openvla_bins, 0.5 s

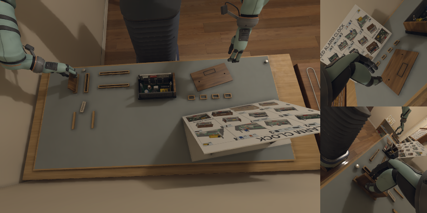R -415 -146 701, 5 26 96, 100 -6 -4, 20, tips 12 23 104, 18 55 105, 4 56 105. L 284 -206 610, 4 26 96, 4 -96 26, 21, tips 13 -23 105, 18 -56 106, 3 -56 105. Base. Camera 682, -5 -26 -96

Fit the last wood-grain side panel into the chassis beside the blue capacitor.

128 128 129 128 128 128 36 129 132 128 127 125 128 128 125 128 128 128 128 128 128 128 65 128 128 128 128 128 128 128 128 128 128 128 128
